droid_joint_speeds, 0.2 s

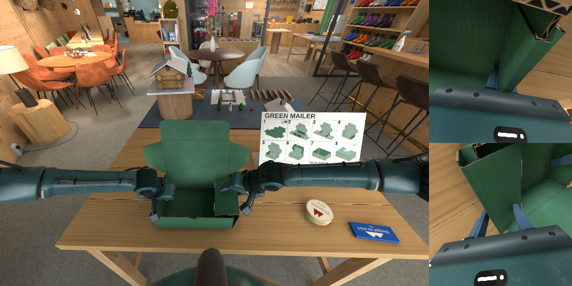R joints 76 40 -107 108 51 -40 92, 470 -66 80, 37 42 -83, 3 88 47, 53. L joints 76 41 -111 101 49 -56 76, 484 187 22, 36 1 -93, 3 100 2, 10. Torso joints 451. Base. Head -1 39. Camera 113 -1 590, 78 -1 -63, -2 -100 0

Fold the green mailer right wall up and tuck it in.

[0.21, -0.69, -0.08, -0.27, 0.10, -1.06, 0.06, 0.54, 0.00, 0.00, 0.00, 0.00, 0.00, 0.00, 0.00, 0.93, 0.000, 0.000, 0.000, 0.00, 0.00, 0.00]
